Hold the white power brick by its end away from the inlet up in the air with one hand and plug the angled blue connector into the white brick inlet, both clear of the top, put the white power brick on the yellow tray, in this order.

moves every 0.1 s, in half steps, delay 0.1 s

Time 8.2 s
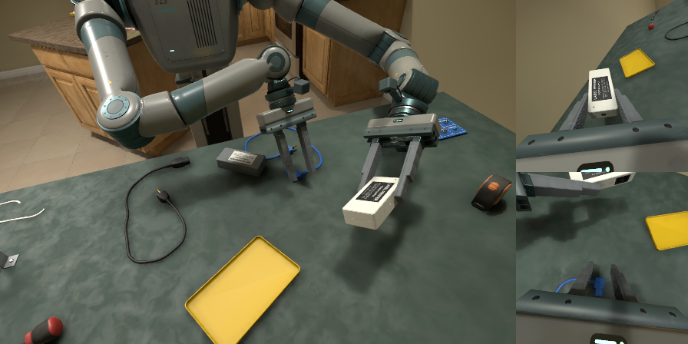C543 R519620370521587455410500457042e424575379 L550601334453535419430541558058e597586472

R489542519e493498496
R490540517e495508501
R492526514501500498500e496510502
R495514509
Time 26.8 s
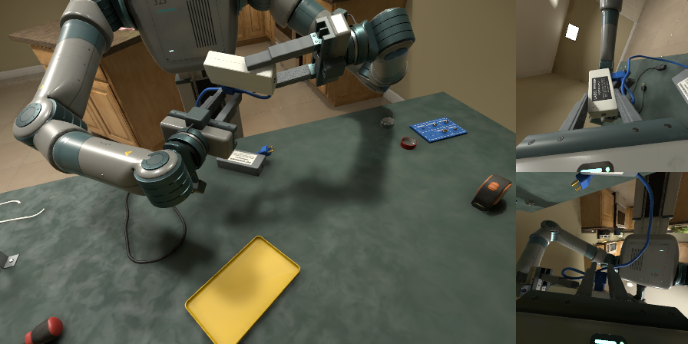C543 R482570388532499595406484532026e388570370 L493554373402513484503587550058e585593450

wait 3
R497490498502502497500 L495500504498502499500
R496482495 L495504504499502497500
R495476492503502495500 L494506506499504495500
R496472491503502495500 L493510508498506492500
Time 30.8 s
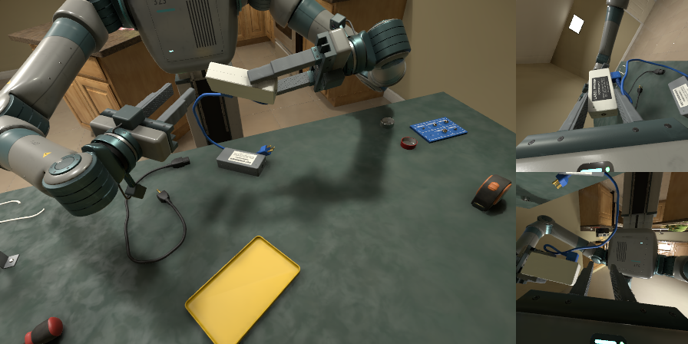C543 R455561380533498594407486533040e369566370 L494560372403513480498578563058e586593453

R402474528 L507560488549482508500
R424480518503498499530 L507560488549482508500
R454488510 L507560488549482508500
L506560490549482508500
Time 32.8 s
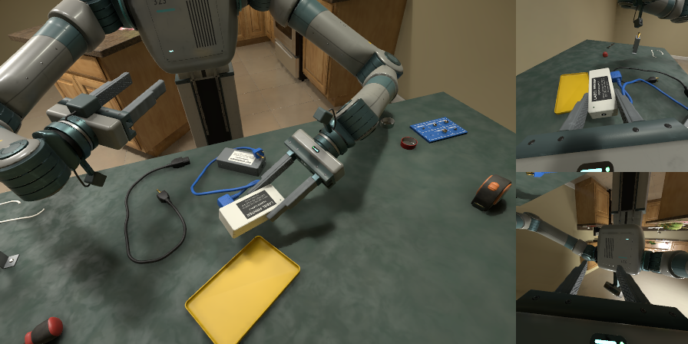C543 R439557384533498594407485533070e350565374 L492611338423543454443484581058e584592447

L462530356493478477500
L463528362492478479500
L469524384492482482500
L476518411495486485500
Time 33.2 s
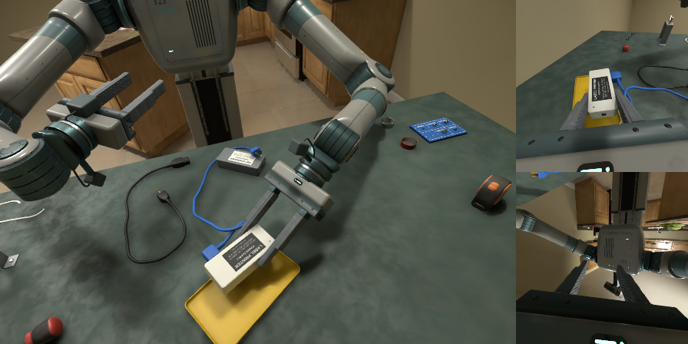C543 R439557384533498594407485533070e350565374 L487617315434550444433494574058e572592430

L486506445494490490500
L493500473496494495500
hold
hold
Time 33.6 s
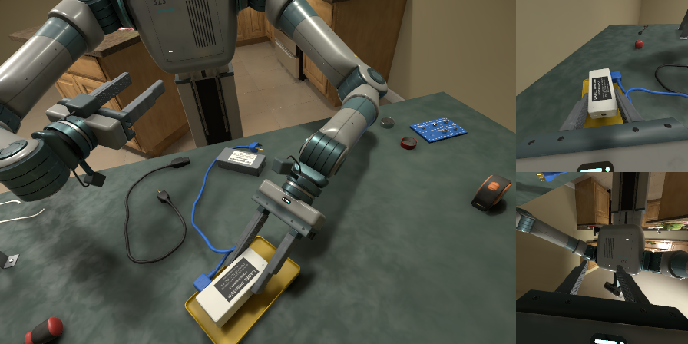C543 R439557384533498594407486533070e350565374 L484619306440553440429499571058e565591422

hold
hold
hold
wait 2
R502498504
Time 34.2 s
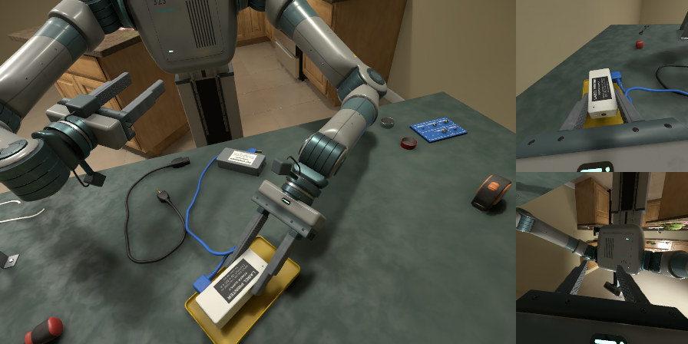C543 R439557384533498594407486533070e350565374 L484619306440553440429499570058e564591422

L499496502
hold
hold
hold
R498498503 L502508501497500501500
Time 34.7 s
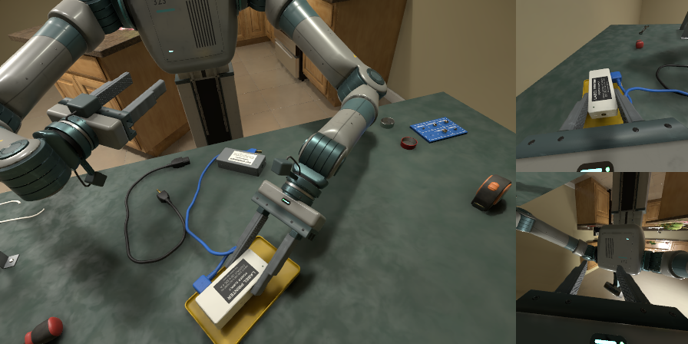C543 R439557385533498594407485533070e350565374 L484619306440553440429499570058e564591422

L504522500496500500500
L506530501
L503530502
L502520501
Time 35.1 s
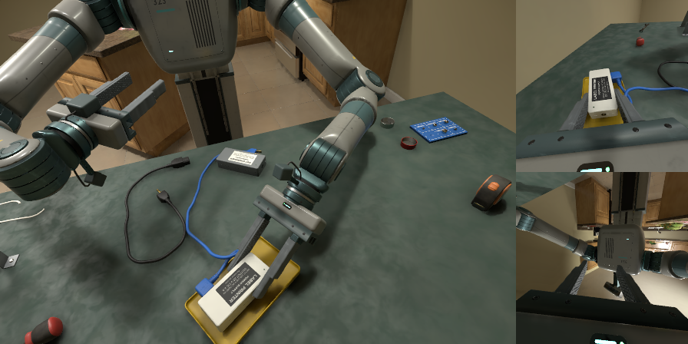C543 R439557385533498594407486533070e350565374 L485623306440552440429500571058e564593423

hold
hold
hold
R504504498491498499500 L501490503
R510510492480498498500 L500480504
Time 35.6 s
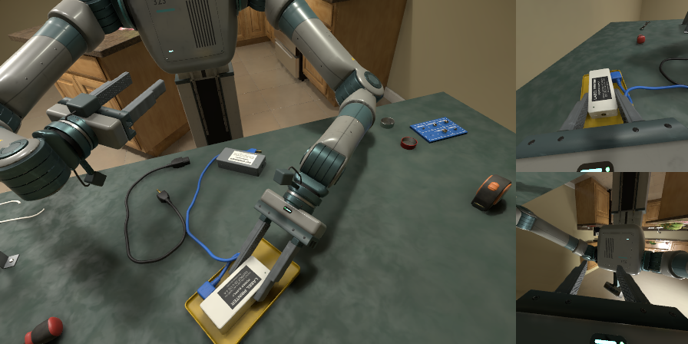C543 R439557385533498594407486533070e350565374 L485625306440552439429501571058e563594423

R516516484469498498500 L499460506
R519522479457498498500 L499442509499504502500
R521524476453498497500 L497426517501510503500
R525526470448498497500 L495418525504518505500
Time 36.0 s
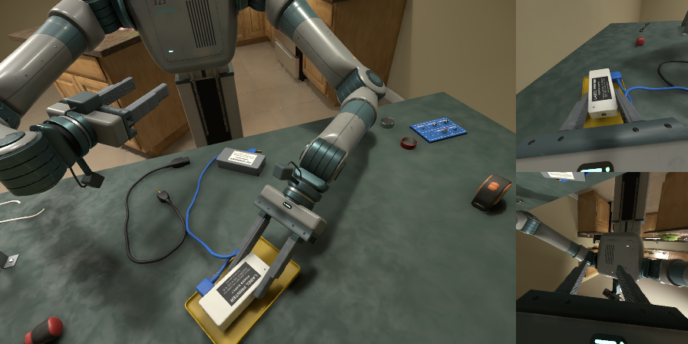C543 R441559382532509594406491533070e353562372 L485621306440552440429501571058e564592423

R526526469448496497500 L492418533504524505500
R526526464447496499500 L491420539506528506500
R527524462447496499500 L492424544506530506500
R525524461446496501500 L491426546505528508500
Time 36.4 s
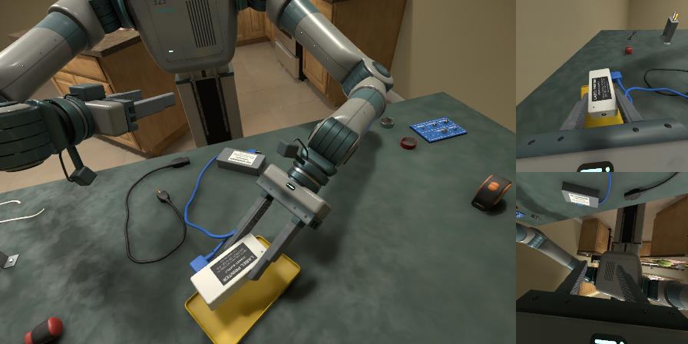C543 R445563377531534589405501533070e358555369 L484610310433553448438498578058e567586421

R526524460446496501500 L492434542503526507500
R526524457446496501500 L492442537503522507500
R527522455446496501500 L494454526502516504500
R526522453446496501491 L495464520502512504500
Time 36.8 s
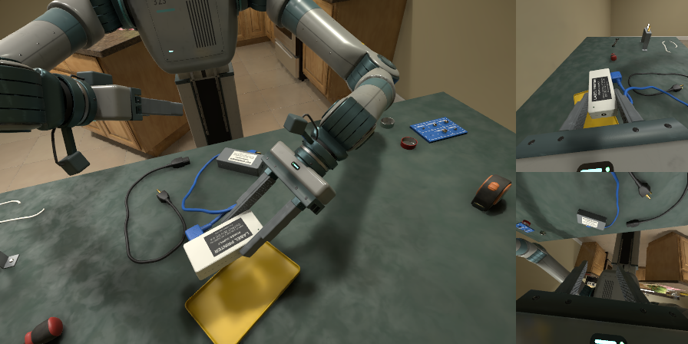C543 R449567371529557577405510529070e362547368 L483600316425552460450494586058e569582419

R526520453448494502500 L497476512
R525520450448492502489
R524518447447492503500
R524518444447492503490
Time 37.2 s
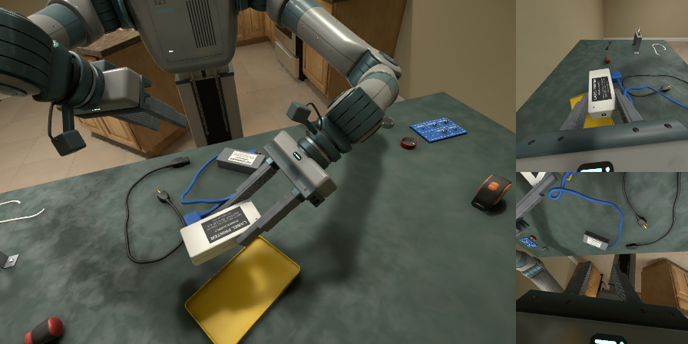C543 R453571363526576559404516522052e365541366 L483596319422552465454492589058e569580418

R524518444449490504500
R524516444449488504500
R522516443449486504500
R520514442449486504500
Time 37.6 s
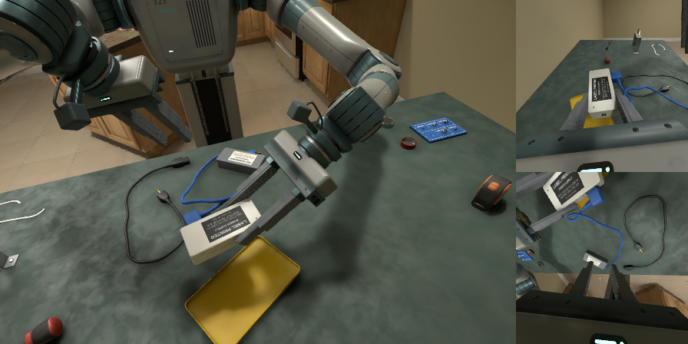C543 R457574354522590537402518512042e369535366 L483596319422552465454492589058e569580418

R519514441450484503500
R519512441450482503500
R516512442451480504500
R516514442452478502500
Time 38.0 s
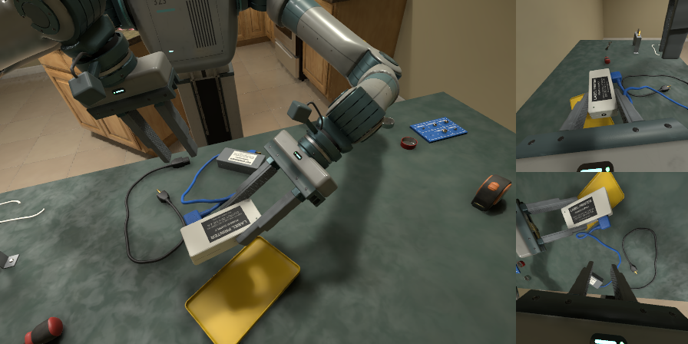C543 R461577345518598514402518499042e371531365 L483596319422552465454492589058e569580418

R512514444452476502500
R511514446453474500500
R508514451453474500500
R506514455454474498500
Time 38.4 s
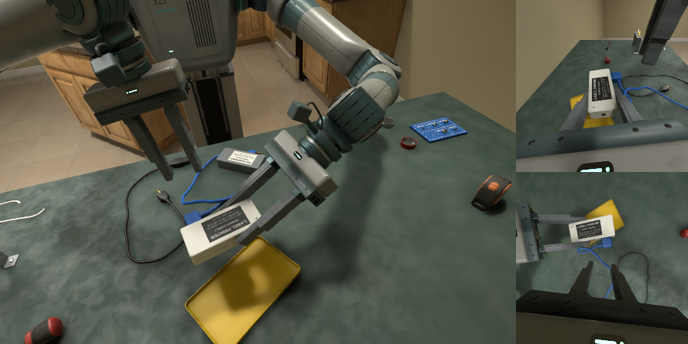C543 R463580335516598488403514480042e372530366 L483596319422552465454492589058e569580418

R505516461454474498500
R504516465455474497500
R503516472454476496500
R503516476455480494500
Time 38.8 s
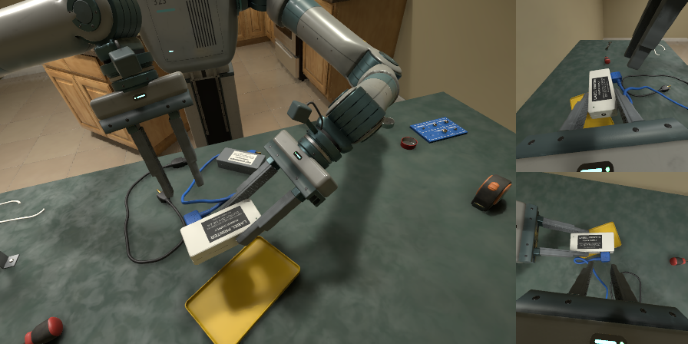C543 R464582329519593470406508466042e369531366 L483596319422552465454492589058e569580418

R502514485461484495500
R501512491470488496500
R500504496480492498500
hold
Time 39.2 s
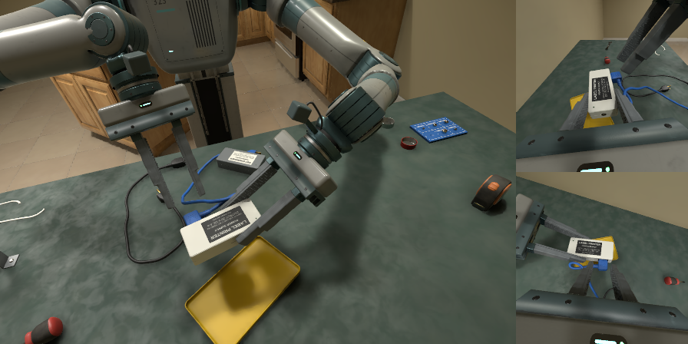C543 R465585325525585453410502456042e364535367 L483596319422552465454492589058e569580418

hold
hold
R499498502498500499500
hold
hold
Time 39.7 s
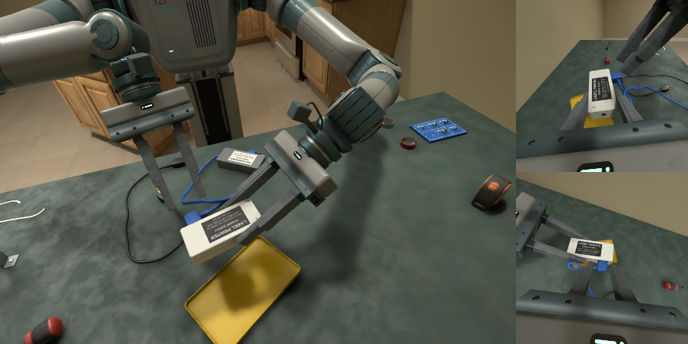C543 R465585325526582449411500454042e363536367 L483596319422552465454492589058e569580418

hold
R498498503
hold
hold
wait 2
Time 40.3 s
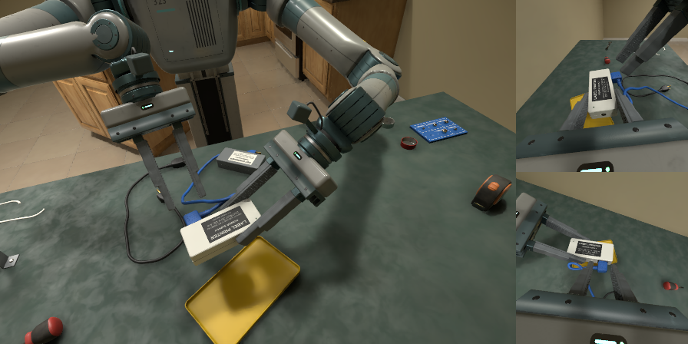C543 R465585325526582449411500454042e363536367 L483596319422552465454492589058e569580418

hold
hold
R497516501500498500500
R497534498501498498500
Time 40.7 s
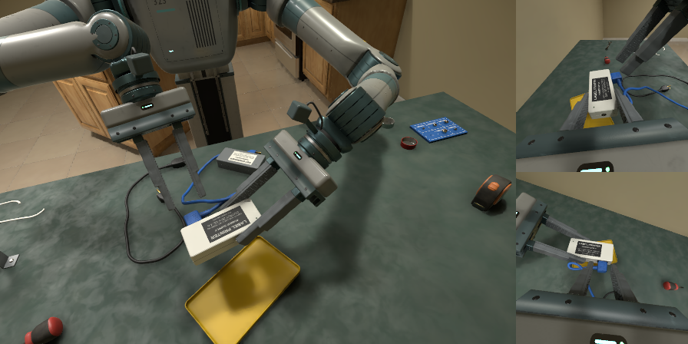C543 R465585325526582449411500454042e363536367 L483596319422552465455492589058e569580418

R495546497
R498544496501498498500
R499530497
hold
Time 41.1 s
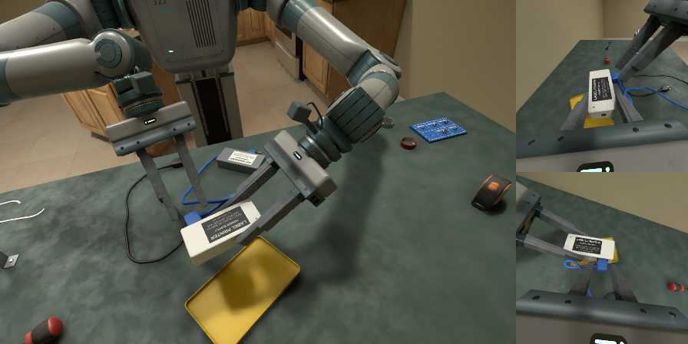C543 R464592324527582450412501453042e362540367 L483596319422552465454492589058e569580418

hold
R499500502498500499460
R498498503498500499460
R498498503498500499474
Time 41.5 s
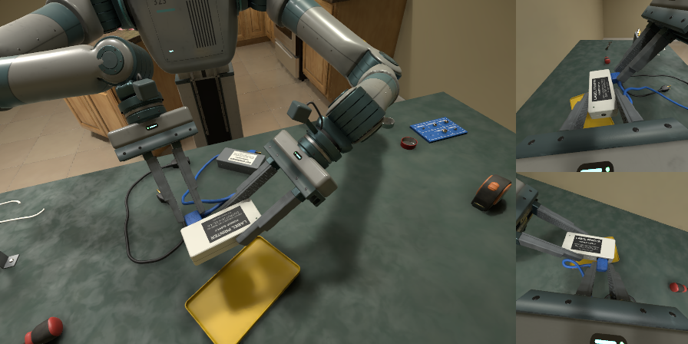C543 R465593324528582450412501453026e362541367 L483596319422552465454492589058e569580418

hold
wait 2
R501498498 L495494504501504503500
R503500495 L492494509501508503500
R503500490498502499500 L488492512502510504500
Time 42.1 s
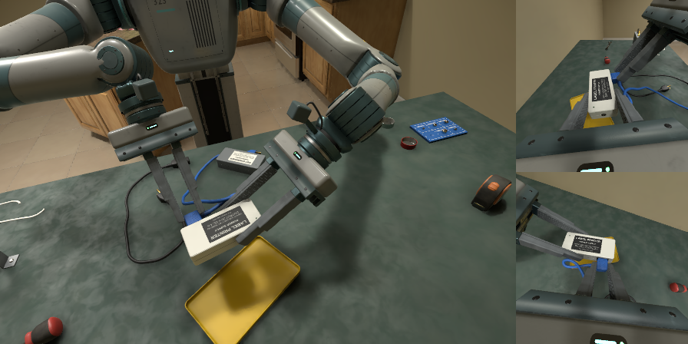C543 R465594324528582449412501453026e361542367 L483596319422552465455492589058e569580418

R504500489 L485492517501514505500
R504500486495502497500 L482492519501516505500
R506500482 L480490523501518505500
L477490523501520505500
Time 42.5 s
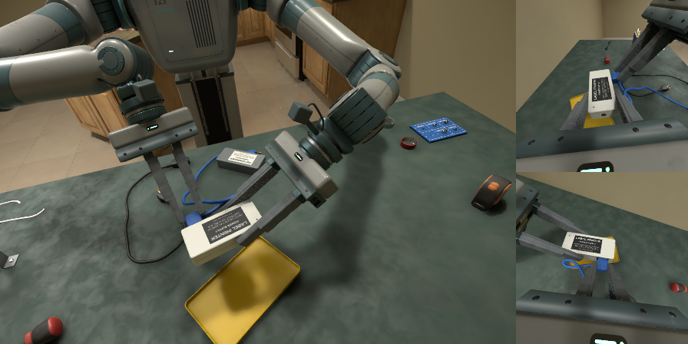C543 R465594323527582450411501454026e362542367 L483596318422552465455492589058e569580418

R506500482 L476492525503520507500
R506502482
hold
L478492524503518507500
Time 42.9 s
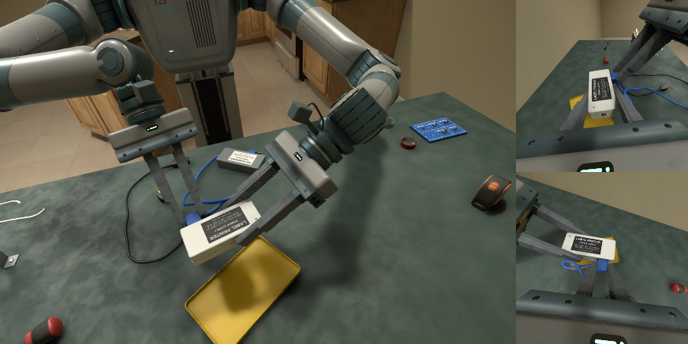C543 R465594323528582450411502454026e362542367 L482596318421552467457492590059e568580418

hold
R503498490 L484492519501512505500
R500498496496500500500 L487494513500506504500
R500498500 L492496509501502503500
R501498503497500501500 L497496505501498503500
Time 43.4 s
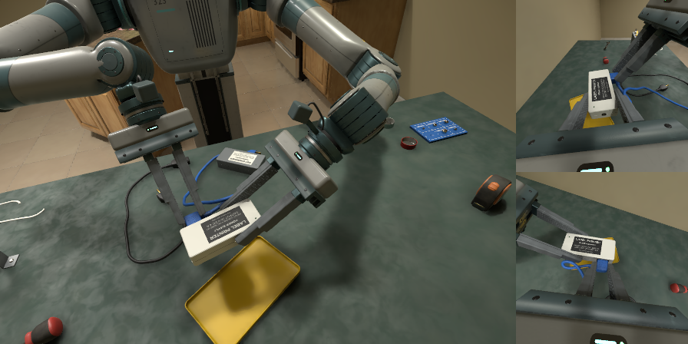C543 R465594323528582450411501454026e362542367 L482596319421552466457492590059e569580418

R501498503500500500500 L499498502
R500498504e505494499 L499498502500498500500
hold
hold
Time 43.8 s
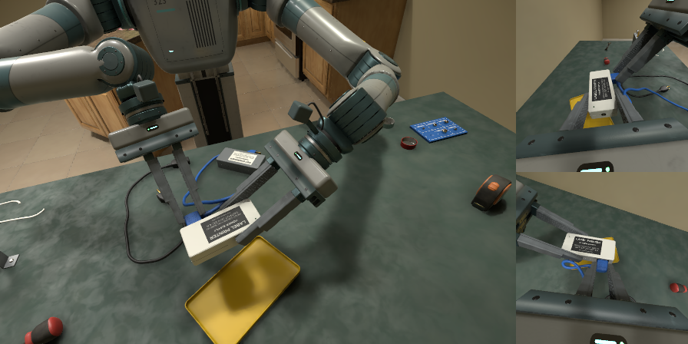C543 R465594323527582450411501454026e362542367 L482596319421551465455491589058e569580418

hold
L499496502
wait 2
R499496502500500500516
hold
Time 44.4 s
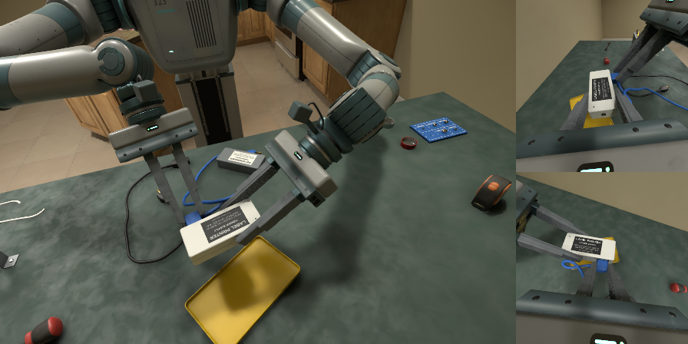C543 R465594323528582450411501454026e362541367 L483596319421551465455492589058e569580418

hold
R498498503
R495490509 L499506497499496502500
R491476515 L502526485497488501500
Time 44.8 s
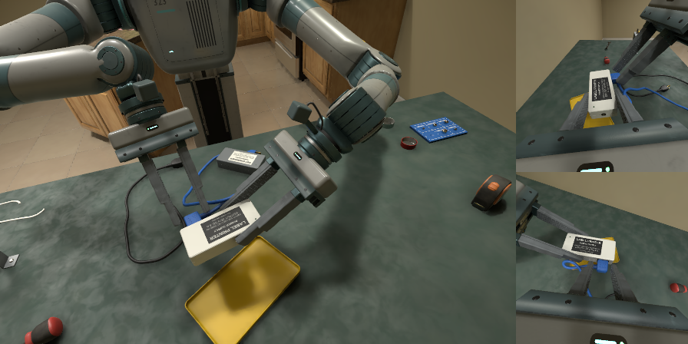C543 R465594323528582450411501454042e362541367 L482596319422552465455492589058e569580418

R476454525 L506556466494478499500
R457430533 L509586445491466499500
R440414539 L511608439489458498500
R427408536 L510622443489456498500
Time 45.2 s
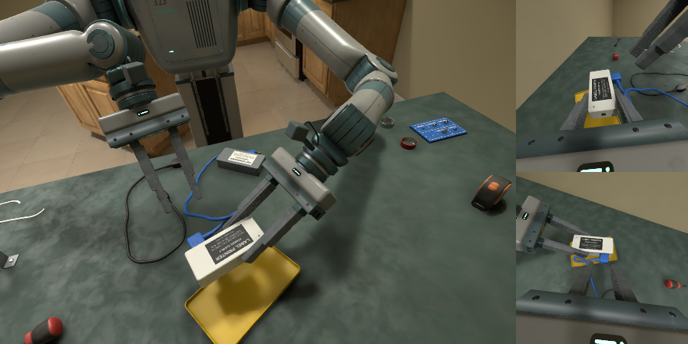C543 R461587327528582450411501454042e359538368 L484605313427551455445494583058e568584419

R431416531 L510610459489462498500
R444432525 L507586476492474498500
R462454517 L503556490
R479474511 L501528498497494501500
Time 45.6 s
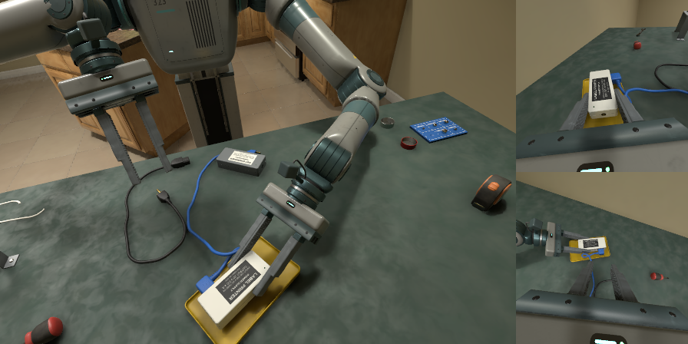C543 R451574331528582449411502454042e349531371 L485622306438550440430499572058e565593423

hold
hold
hold
L499498502498500499512
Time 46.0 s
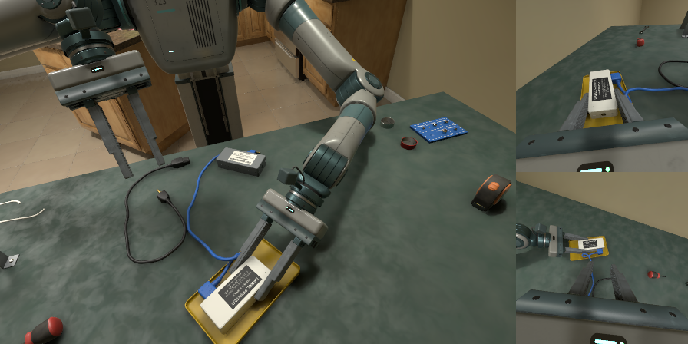C543 R450572332528582450411501454042e347529372 L485625306438550439429499571058e564595424

hold
hold
R499498502
L500498504
L504486509
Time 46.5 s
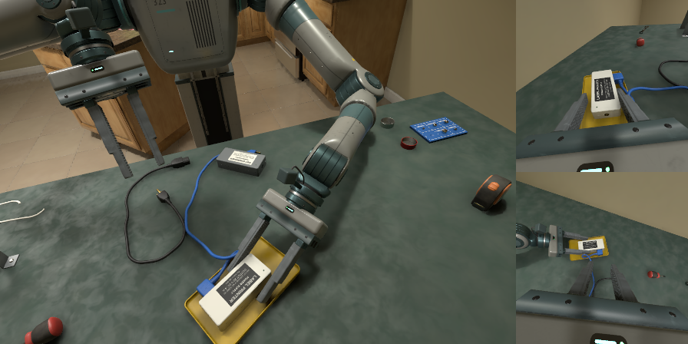C543 R449572332528582450411501454042e347529372 L485624306438549439429500571070e564595424

L513468517e521480503
L526442527e538470511
L536418538
L544404547
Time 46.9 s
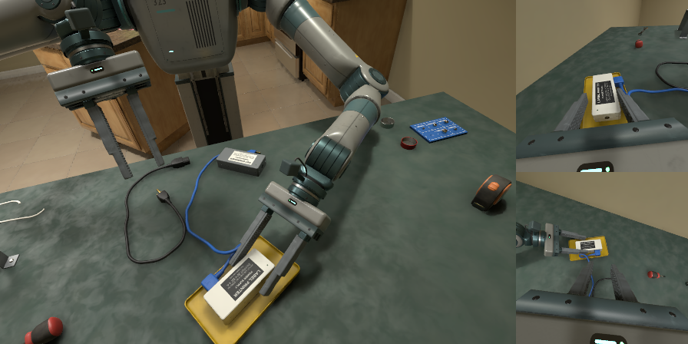C543 R449572331528582450411501454042e347529372 L487620308439550439429500571070e567593425

L548398552
L544408547
L535428539502500501500
L521458527
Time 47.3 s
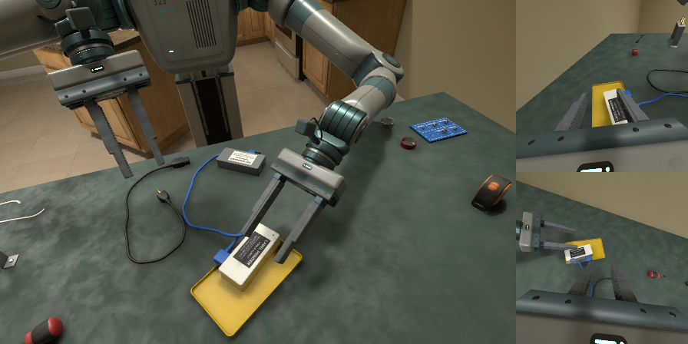C543 R450572332528582450411501454042e347529372 L494605315439549438429500570070e576586430

hold
hold
hold
hold
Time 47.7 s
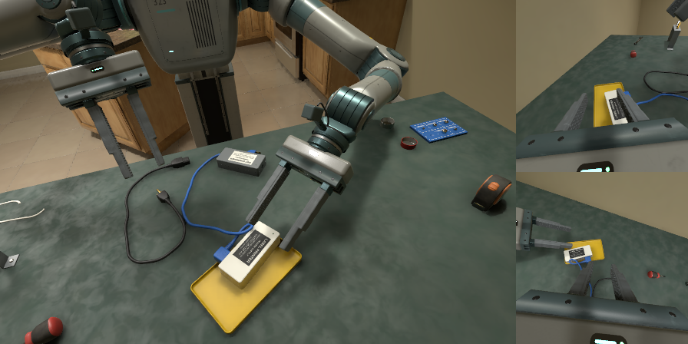C543 R450572332528582450411501454042e347529372 L497602317439550439429499570070e579584431

hold
hold
hold
hold
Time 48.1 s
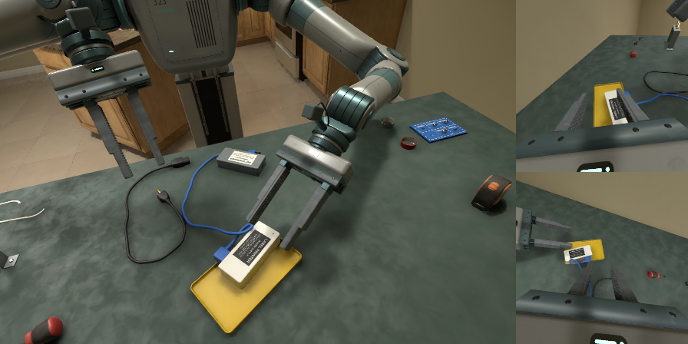C543 R450572332528582450411501454042e347529372 L497602317439550439429499571070e579583432

hold
hold
hold
hold
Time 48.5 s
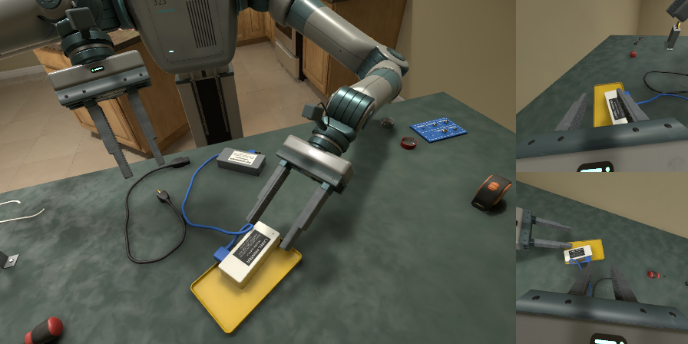C543 R450572332528582450411501454042e347529372 L497602317439550439429499571070e579583432

done
